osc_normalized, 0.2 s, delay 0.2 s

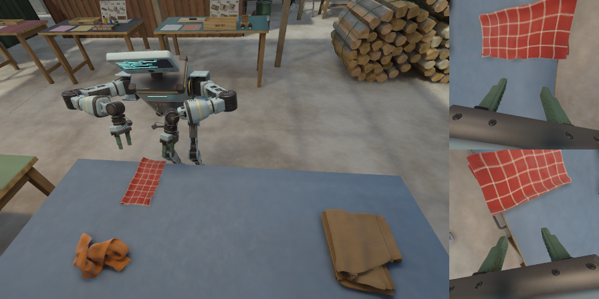R 518 -131 934, 44 9 -89, 89 -16 43, 61. L 568 136 940, 39 -21 -90, -89 18 -43, 61. Base. Camera 1288 542 1736, -69 -9 -72, -9 100 -4

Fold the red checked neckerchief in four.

[-0.016, 0.017, -0.006, 0.001, -0.014, 0.014, -0.11, -0.037, -0.022, -0.012, -0.012, -0.015, 0.014, -0.11, 0.000, 0.000, 0.000]
